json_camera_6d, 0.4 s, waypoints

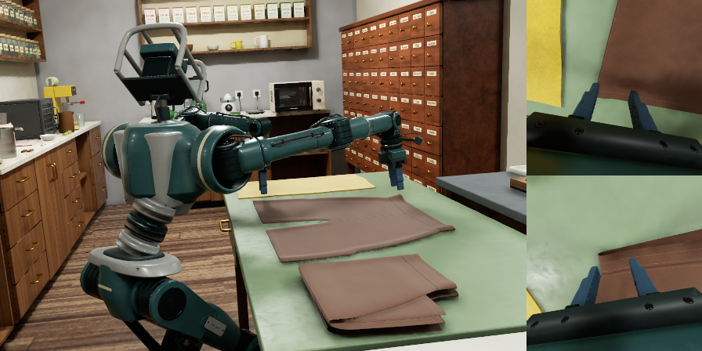R 433 28 1778, 18 96 20, 12 18 -98, 47. L 0 45 1847, 5 98 19, 10 18 -98, 46. Base. Camera 1238, -6 -98 -18
{"right": {"position": [0.433, 0.028, 1.778], "rotation": [0.977, -0.197, 0.081, 0.118, 0.185, -0.976], "gripper": 0.047}, "left": {"position": [0.000, 0.045, 1.847], "rotation": [0.994, -0.070, 0.089, 0.100, 0.183, -0.978], "gripper": 0.046}, "base": [0.000, 0.000, 0.000]}

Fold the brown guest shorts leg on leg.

{"right": {"position": [0.435, 0.066, 1.783], "rotation": [0.977, -0.197, 0.081, 0.118, 0.185, -0.976], "gripper": 0.047}, "left": {"position": [0.002, 0.082, 1.855], "rotation": [0.993, -0.069, 0.097, 0.108, 0.175, -0.979], "gripper": 0.046}, "base": [0.000, 0.000, 0.000]}
